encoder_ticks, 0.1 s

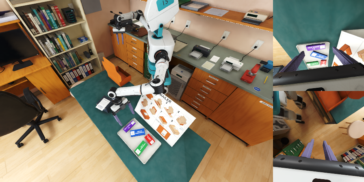R joints 126 52 -109 100 -67 96 -44, 440 -270 261, 0 0 -100, 100 0 0, 40. L joints 115 77 -128 86 -99 97 -37, 345 604 86, -31 30 -90, -69 -72 0, 124. Torso joints 399. Base. Camera 259 1022 920, 1 -64 -77, -100 1 -2
3486,2637,805,3191,1291,3139,1547,40,3352,2923,590,3026,924,3151,1632,124,399,0,0,2048

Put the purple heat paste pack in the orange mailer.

3485,2636,805,3191,1290,3139,1548,40,3282,2920,631,2980,900,3128,1591,124,399,0,0,2048
